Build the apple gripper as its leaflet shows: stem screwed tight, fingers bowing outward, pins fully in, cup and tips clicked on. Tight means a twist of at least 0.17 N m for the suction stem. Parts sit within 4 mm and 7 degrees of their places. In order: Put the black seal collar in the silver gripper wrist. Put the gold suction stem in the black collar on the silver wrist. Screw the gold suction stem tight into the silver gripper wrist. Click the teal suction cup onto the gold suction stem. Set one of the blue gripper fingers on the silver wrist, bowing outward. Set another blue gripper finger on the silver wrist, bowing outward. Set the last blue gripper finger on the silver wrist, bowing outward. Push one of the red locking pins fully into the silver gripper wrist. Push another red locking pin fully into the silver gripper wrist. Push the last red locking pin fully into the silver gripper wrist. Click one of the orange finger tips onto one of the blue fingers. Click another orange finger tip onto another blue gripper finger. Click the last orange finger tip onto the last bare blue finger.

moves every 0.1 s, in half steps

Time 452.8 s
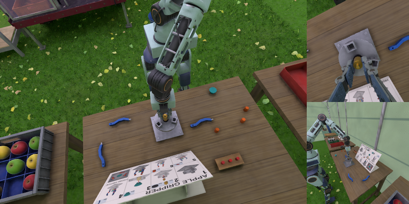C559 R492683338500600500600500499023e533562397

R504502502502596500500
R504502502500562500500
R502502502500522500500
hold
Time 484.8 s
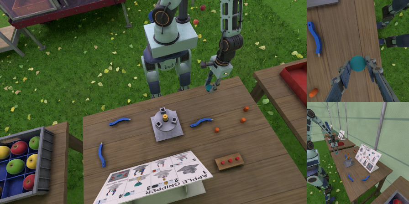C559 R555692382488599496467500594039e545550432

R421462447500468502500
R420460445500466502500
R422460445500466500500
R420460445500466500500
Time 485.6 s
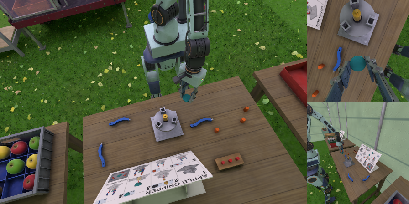C559 R518673356492599490423500564039e520541425

R423460447500468502500
R423460447500466502500
R422464445498466502500
R429486451498470502500
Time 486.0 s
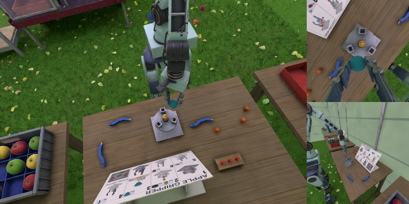C559 R501664344494599488409499542039e512541422

R440510458498474502500
R463528473498484502500
R485534489
R498522500
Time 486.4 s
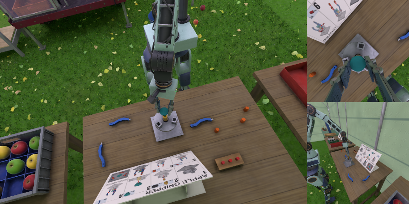C559 R492669338494599487405498531039e510544414

hold
hold
R500500500
R500502500
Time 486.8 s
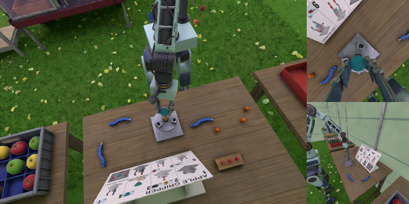C559 R492670338494599487405498531039e510544414

R502510500
R502518502498500498500
R500518502
R500514500
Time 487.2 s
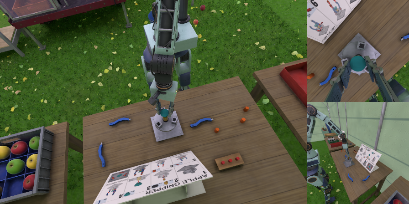C559 R492673338495599486405499531039e510545412

R500512500
R500514500
R500514500
R500512500
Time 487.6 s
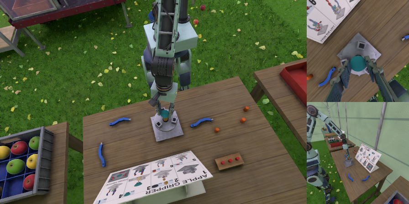C559 R493675338495599486405499531039e510546411

hold
R500512500
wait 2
R500504500
R500498500
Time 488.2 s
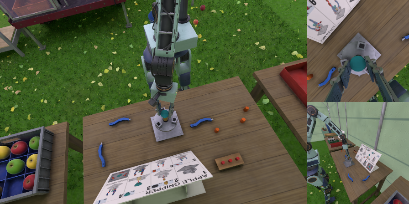C559 R493675338495599486405499531039e510546411

hold
hold
hold
R500500500500500500515
R500502500500500500513
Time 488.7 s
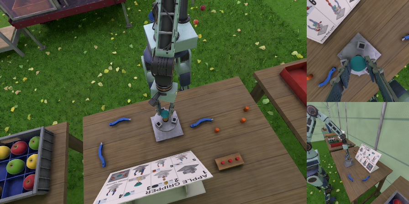C559 R493675338495599486405499531042e510546411

hold
hold
hold
hold
R500476504
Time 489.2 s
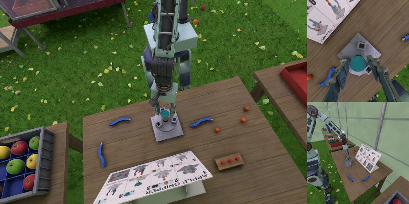C559 R493675339495599486405499531052e510546411

R499454506500502500500
R484462502496514496500
R465484495491528493503
R455504490489534489500
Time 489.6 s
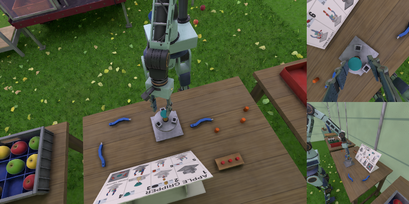C559 R489668339496598483409503541054e508543416

R453512490487534489497
R453514490487534489500
R453514490487534487495
R453514490489534487500
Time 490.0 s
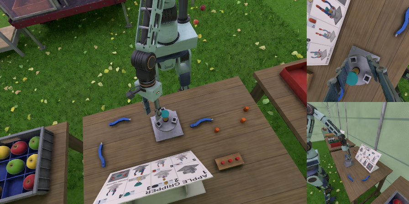C559 R477672336500596474425517564050e503544414

R453514490489534487500
R455514490489534485500e472506485
R455514492489532485500
R453514490489532485503
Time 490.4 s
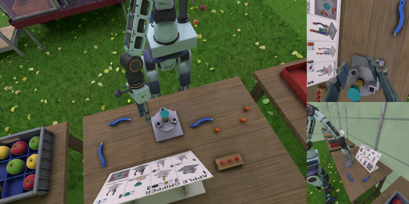C559 R468675334503594466446530579050e496545410

R453514490490534483500
R453514490490532483496
R455514490490530483500
R453514488490532481500
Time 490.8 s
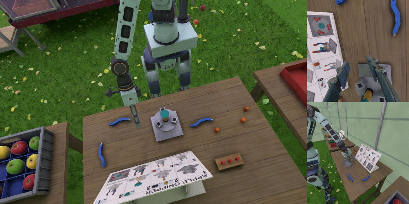C559 R457678332506591458471541586048e487547408

R453514490490532481500
R455514490490532479500
R455514490490532479500
R453514488492532479500
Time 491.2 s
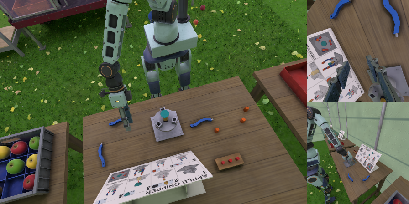C559 R447681329509587451500549587048e477551405

R455514490492530479503
R453514490492530479500
R453512490492528477496
R453514490492528477500
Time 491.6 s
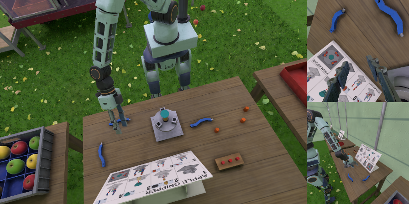C559 R437684327513582444527551581047e469556402

R453514492492528477500
R453514490492530475500
R453514490494528474500
R455514490494526474500
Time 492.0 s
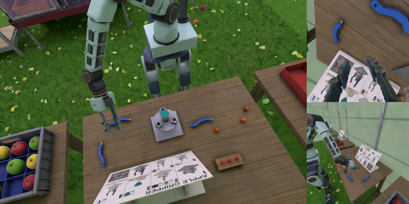C559 R427687325515576437553547570045e460563401

R455514490494526474500
R453514490493526473500
R453514490493526473503
R453514490495526472500
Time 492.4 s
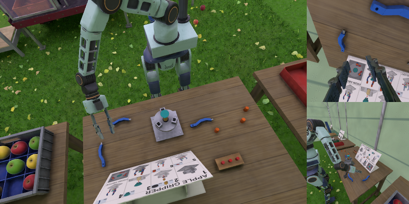C559 R417690322518570431574536556048e450571400

R455514490495524472496
R453514490495524470500
R453514490495524470500
R455514490495524470500
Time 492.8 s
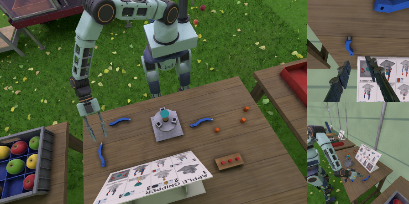C559 R408693320521565427588521543043e442580399

R455516490495522470500
R460528486495520472500
R466542483496518476500
R480546482497512486500
